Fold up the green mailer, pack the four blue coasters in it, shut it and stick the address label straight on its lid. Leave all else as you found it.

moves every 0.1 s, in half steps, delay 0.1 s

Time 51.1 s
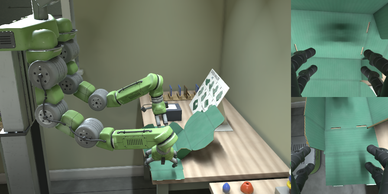C520 R517695554496580559600503503101t519440647i518558647m482558647r482442647e444647531 L521683621519598503489499599088t518552646i518448647m482448647r482551647e438649630

R597496512454508475500t500509501i500486501m500486501r500513501 L537492625509476467500
R597496512455508472500t500503500i500501500m500501500r500499500 L535490626509474467500
R598496510455508472500i500503499 L534488624509474467500
R598496510455508472500 L536498618509476467500
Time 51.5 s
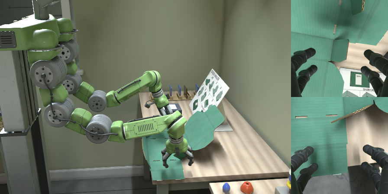C520 R540695554514595529599486499091t518445647i518552648m482552648r482448648e455644538 L531680649540590515469498595088t518552646i518448647m482448647r482551647e434654638

R596498510456508474500 L534514609509478470500
R574510509465506479500 L532542590508486478500
R543524506479504486500 L527570571504494489500
R515540503491502492500 L521586548502498496500
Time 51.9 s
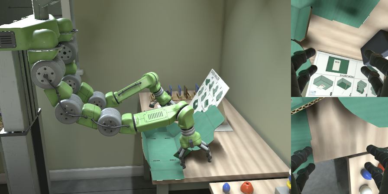C520 R557696555528596503596472500099t518443647i518558646m482558647r482442647e463640545 L538685670552582524458500591088t518552646i518448647m482448647r482551647e433657643

R501546502 L512586531
R497534500 L507576515
L501562502
R486502499 L491540489
